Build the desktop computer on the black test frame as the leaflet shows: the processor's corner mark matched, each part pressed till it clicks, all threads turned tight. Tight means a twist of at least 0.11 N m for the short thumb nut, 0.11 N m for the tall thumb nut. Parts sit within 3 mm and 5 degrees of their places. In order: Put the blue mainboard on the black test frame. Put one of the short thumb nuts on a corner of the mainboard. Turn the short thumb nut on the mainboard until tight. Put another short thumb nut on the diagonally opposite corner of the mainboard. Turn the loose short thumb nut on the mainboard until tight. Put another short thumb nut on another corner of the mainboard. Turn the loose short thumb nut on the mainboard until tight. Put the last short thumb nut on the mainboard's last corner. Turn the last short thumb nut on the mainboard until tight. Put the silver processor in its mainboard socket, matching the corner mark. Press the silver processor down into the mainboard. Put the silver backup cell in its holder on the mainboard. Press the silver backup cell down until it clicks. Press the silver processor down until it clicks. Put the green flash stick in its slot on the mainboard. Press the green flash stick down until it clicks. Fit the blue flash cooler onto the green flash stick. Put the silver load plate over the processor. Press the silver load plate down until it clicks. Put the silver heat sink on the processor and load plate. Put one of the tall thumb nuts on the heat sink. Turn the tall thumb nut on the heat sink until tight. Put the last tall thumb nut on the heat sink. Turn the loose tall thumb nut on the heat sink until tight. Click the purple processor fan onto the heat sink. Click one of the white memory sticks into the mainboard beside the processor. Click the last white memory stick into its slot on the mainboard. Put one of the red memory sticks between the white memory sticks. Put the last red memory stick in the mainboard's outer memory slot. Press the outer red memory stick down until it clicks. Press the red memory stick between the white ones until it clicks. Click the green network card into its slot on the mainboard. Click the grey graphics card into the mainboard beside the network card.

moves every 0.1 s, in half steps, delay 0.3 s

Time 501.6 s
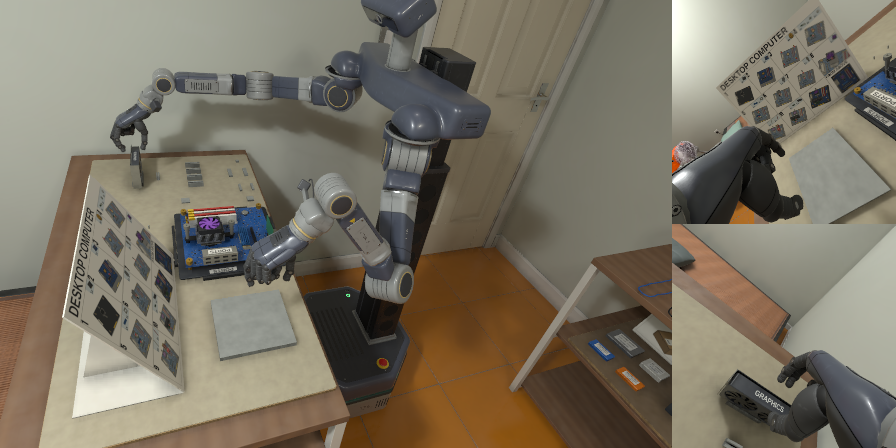C536 R358666556500600500406500466042t515518624i524575625m506576625r490540566l479539560e453617599 L487653409500600500594500534039t515491624i515416626m506456574r490460566l479461560e556664427

R503504501
R504510500
R504518500500498500500
R504526500
R504530500
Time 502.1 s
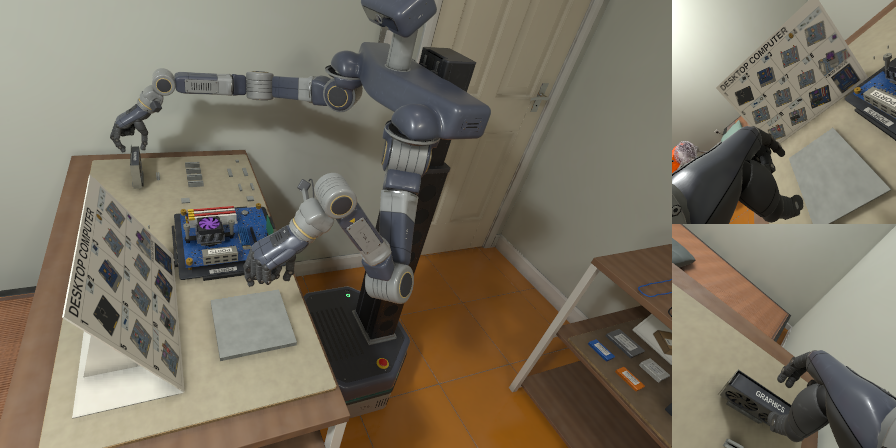C536 R358667556500600500406500466042t515518624i524575625m506576625r490540566l479539560e454617599 L487653409500600500594500534039t515491624i515416626m506456574r490460566l479461560e556664427

R503530501
R503522501
R503514501
R503506501
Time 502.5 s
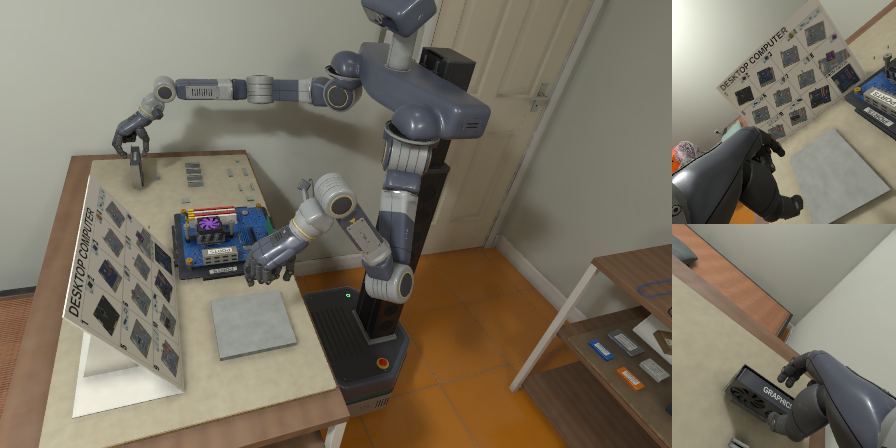C536 R359673556500600500406500465042t515518624i524575625m506576625r490540566l479539560e454621598 L487653409500600500594500534039t515491624i515416626m506456574r490460566l479461560e556664427

hold
hold
hold
hold
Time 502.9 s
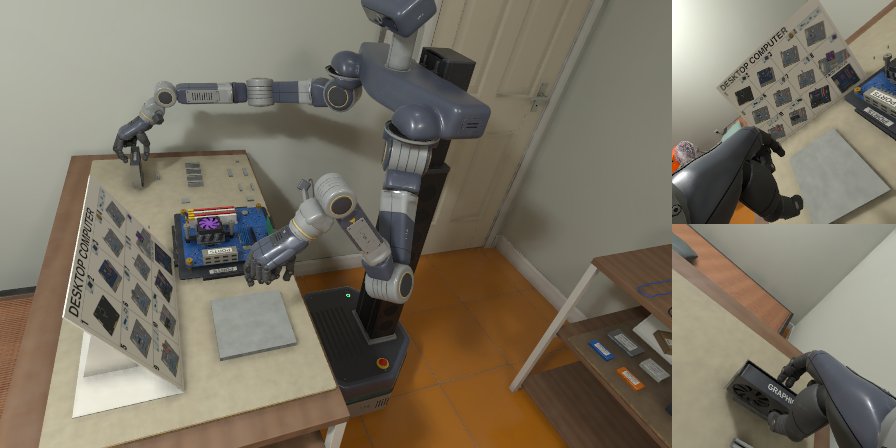C536 R359675556500600500406500465042t515518624i524575625m506576625r490540566l479539560e454622598 L487653409500600500594500534039t515491624i515416626m506456574r490460566l479461560e556664427

Rt500506500i500495500m500496500
hold
Ri500495500m500496500
Rt500505500i500495500m500496500
Ri500495500m500496500
Rt500504500i500494500m500496500
Rt500504500i500494500m500496500
